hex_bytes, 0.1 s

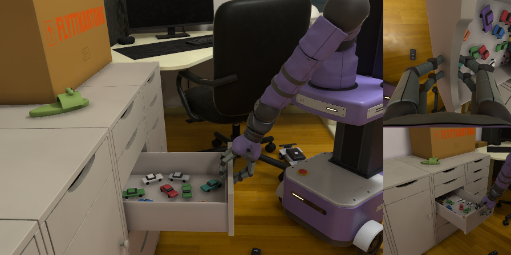R 97 598 956, -42 91 3, -90 -42 9, 20, tips 18 -12 145, 18 24 147, -18 24 147, -18 -13 146. Camera 1032, -2 40 92, 100 5 0

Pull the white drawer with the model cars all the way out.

7FC74A7AD800800800F5D800800800800800800800800800800800800
